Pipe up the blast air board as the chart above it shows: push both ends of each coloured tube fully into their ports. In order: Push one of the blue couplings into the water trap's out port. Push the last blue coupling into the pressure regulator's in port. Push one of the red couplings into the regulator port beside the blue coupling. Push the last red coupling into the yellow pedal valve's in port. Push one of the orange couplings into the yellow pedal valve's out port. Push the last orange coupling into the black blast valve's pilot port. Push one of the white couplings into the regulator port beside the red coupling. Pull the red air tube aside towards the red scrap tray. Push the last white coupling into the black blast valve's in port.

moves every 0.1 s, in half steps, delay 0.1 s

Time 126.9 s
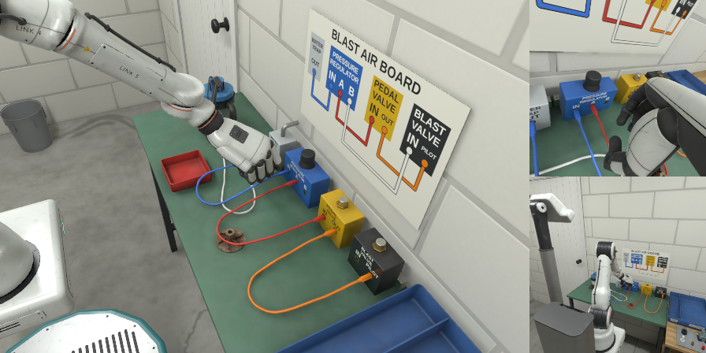C542 R496668444511597522593497463010t524544655i525589657m509562605r486557594l469556584e396542386

R445512586499474502500
R445516586499474502500
R445520586499474502500
R448524585499476502500
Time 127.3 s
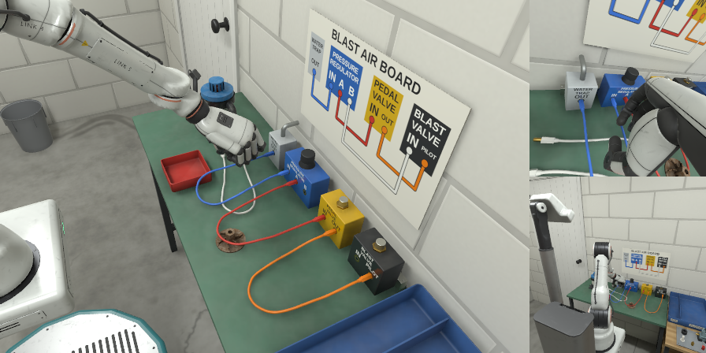C542 R484672463506597521598498482010t524544655i525589657m509562605r486557594l469556584e394544392

R448534583499478502500
R453542576499480502500
R467542554499484504500
R479536535499490504500
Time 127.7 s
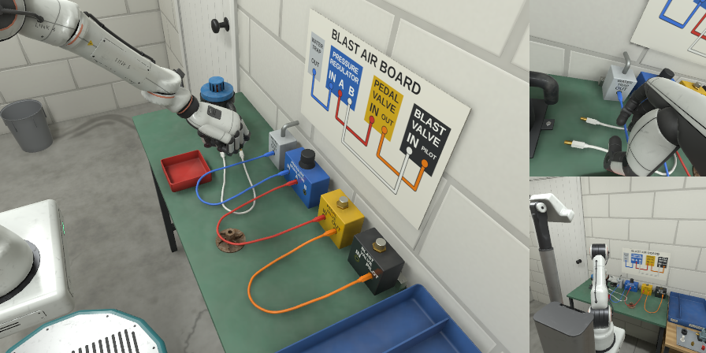C542 R473679481502598520600498498010t524544655i525589657m509562605r486557594l469556584e395548402

R491520514
hold
hold
R499498496
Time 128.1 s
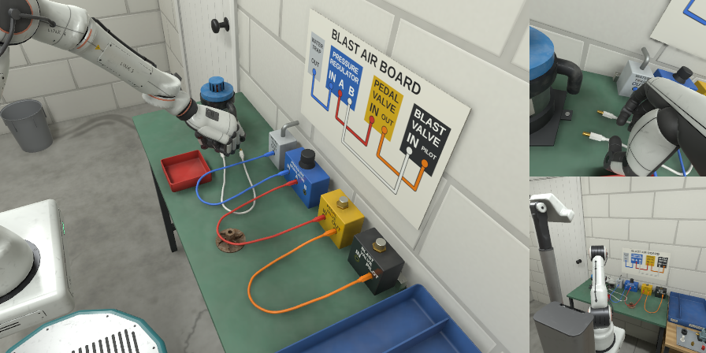C542 R470685486500598519600500503010t524544655i525589657m509562605r486557594l469556584e396551406

hold
R498500499
R498514512500498500500
R497528525500496500500
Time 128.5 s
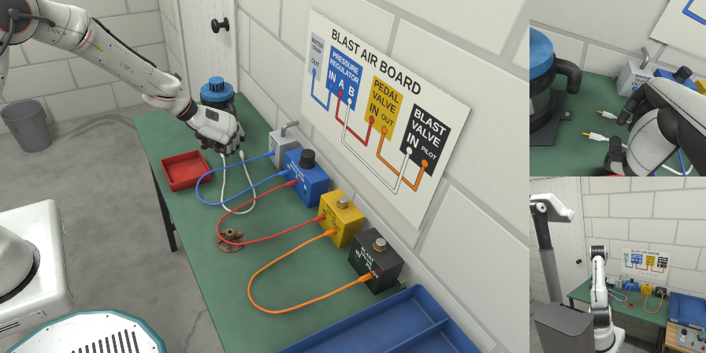C542 R470685486499598519600500503010t524544655i525589657m509562605r486557594l469556584e396551406

R497536526500496500500
R498536523500496500500
R498532512
R499528504
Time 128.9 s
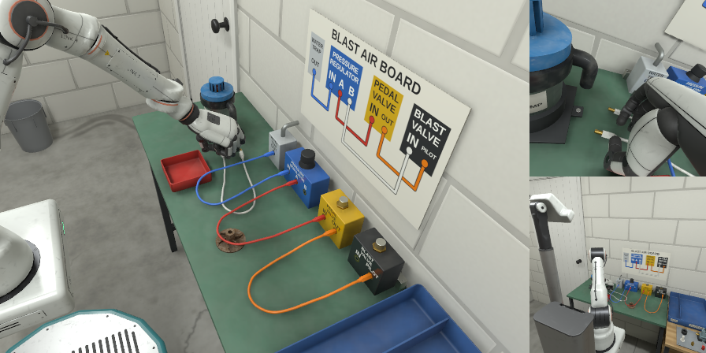C542 R469692492498598518600500506010t524544655i525589657m509562605r486557594l469556584e399557412

R498526499
R498522499
R500512500
R499506497
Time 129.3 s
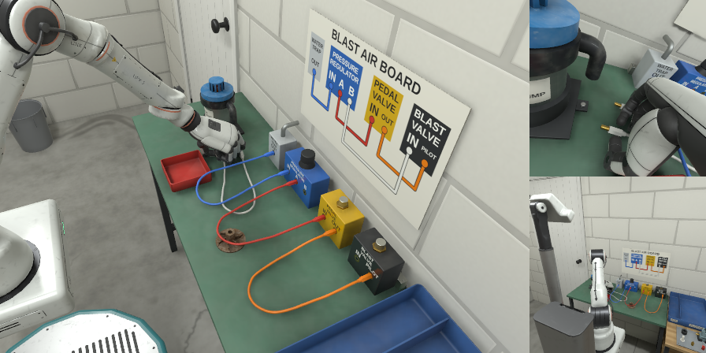C542 R469698493499598519600500506010t524544654i525589656m509562605r486557594l469556584e400560415

hold
Ri499501500
Rt500503501i500498501
R499504496t500505501i500496501
hold
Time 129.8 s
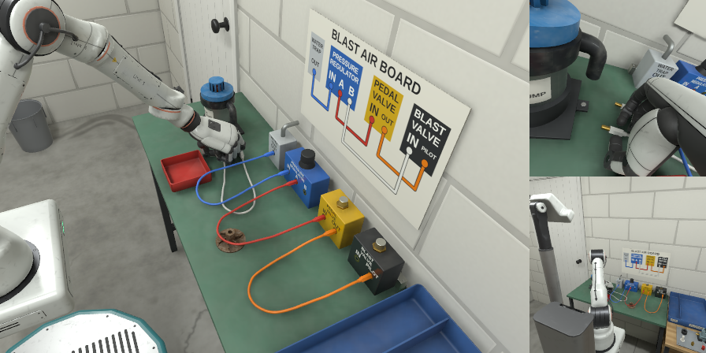C542 R469698493499598519600500506008t525546654i525588656m509561605r486557594l469556584e400560415

Rt500503500i501495500
Ri501495500
Rt499502500i500495500
Ri500496501
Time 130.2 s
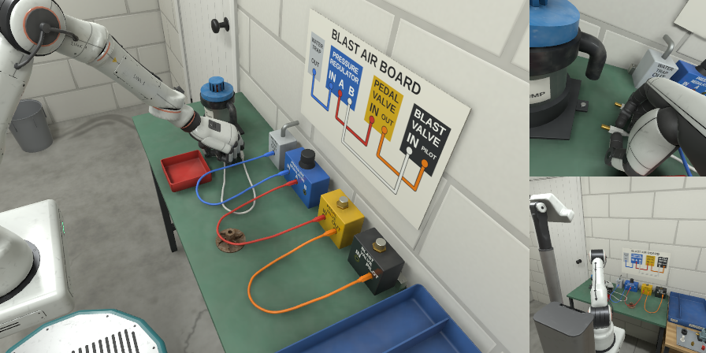C542 R469698493499598519600500506001t525550654i526582656m509561605r486557594l469556584e400560415

Rt500498500i499500500
R498502495t500501499i500498498m500500498r500500499l501500499
R498498495m500500496r500501496l501500497
R499490496t500503500i500497500m500500496r500500496l501500496
R499482497m500500496r500501496
